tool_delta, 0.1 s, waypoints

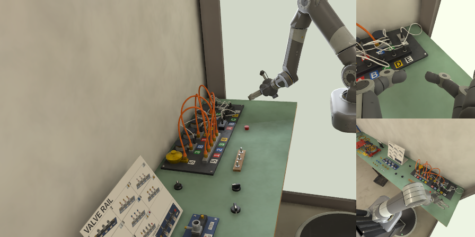R 344 875 1888, -49 59 64, 79 0 61, 37, tips 0 -30 158, 30 125 157, 0 29 161, -30 125 157. Base. Camera 1019, -6 46 89, 99 12 0

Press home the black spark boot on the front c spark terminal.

R498517475500501500523t500489507i500500500m500511508r500500500 B500500500
